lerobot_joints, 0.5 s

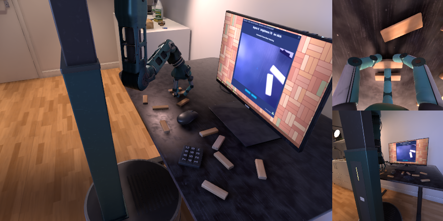R joints -41 -10 116 -36 -89 -117, 323 127 757, 0 1 -100, -89 45 0, 33, tips 0 -24 151, 20 12 151, -23 13 152. Torso joints 655. Base. Camera -106 -748 1282, 31 78 -55, 93 -37 0
{"j1.pos": -41.3, "j2.pos": -9.6, "j3.pos": 116.2, "j4.pos": -36.4, "j5.pos": -89.1, "j6.pos": -117.1, "grip.pos": 22, "thumb_x.pos": 0.0, "thumb_y.pos": -24.3, "thumb_z.pos": 151.4, "index_x.pos": 20.0, "index_y.pos": 11.6, "index_z.pos": 150.9, "middle_x.pos": -23.0, "middle_y.pos": 13.3, "middle_z.pos": 152.2, "t1.pos": 654.9, "forward.pos": 0.0, "left.pos": 0.0, "turn_left.pos": 0.0}

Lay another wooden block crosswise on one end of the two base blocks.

{"j1.pos": -40.1, "j2.pos": -9.1, "j3.pos": 120.3, "j4.pos": -36.4, "j5.pos": -92.8, "j6.pos": -120.0, "grip.pos": 32, "thumb_x.pos": 0.0, "thumb_y.pos": -32.1, "thumb_z.pos": 152.7, "index_x.pos": 28.1, "index_y.pos": 16.3, "index_z.pos": 152.6, "middle_x.pos": -27.7, "middle_y.pos": 16.1, "middle_z.pos": 152.1, "t1.pos": 654.9, "forward.pos": 0.0, "left.pos": 0.0, "turn_left.pos": 0.0}
